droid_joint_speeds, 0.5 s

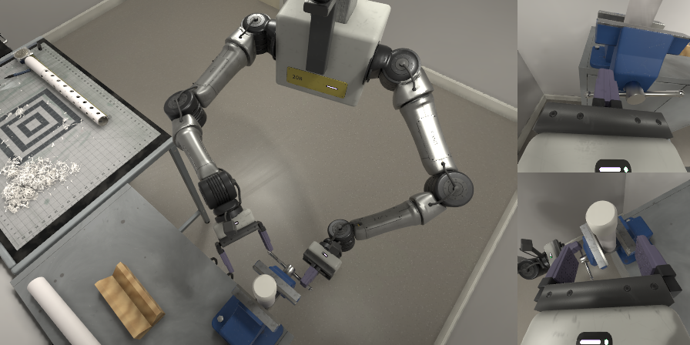R joints 83 15 -73 70 -102 43 0, 713 57 223, 51 69 -52, 80 -60 0, 93. L joints 59 45 -82 95 -41 -36 -71, 675 199 63, 96 -29 0, -29 -96 -4, 0. Torso joints 413. Base. Camera 889 202 978, -45 -25 -86, -42 90 -4

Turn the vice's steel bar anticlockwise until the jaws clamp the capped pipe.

[0.00, 0.00, 0.00, 0.00, 0.00, 0.00, 0.00, 0.01, -0.19, -0.24, -0.03, -0.19, -0.29, -0.13, 0.14, 0.99, -0.002, 0.000, 0.001, 0.002]
